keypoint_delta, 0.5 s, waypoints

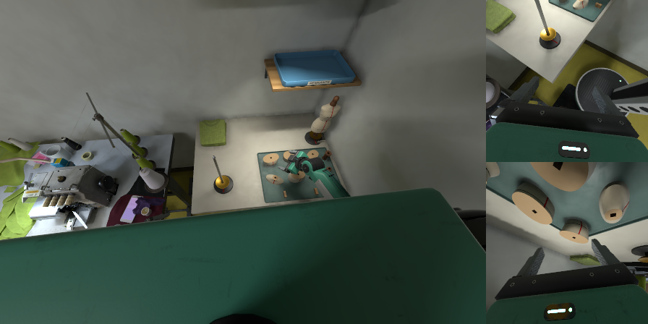R 229 788 460, -34 74 59, -59 32 -74, 97. L -293 709 95, 49 74 46, 53 16 -83, 110. Base. Camera 915, -1 87 50, 100 1 0

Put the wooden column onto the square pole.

R598499528631515455544486588 L500500500 B500500500
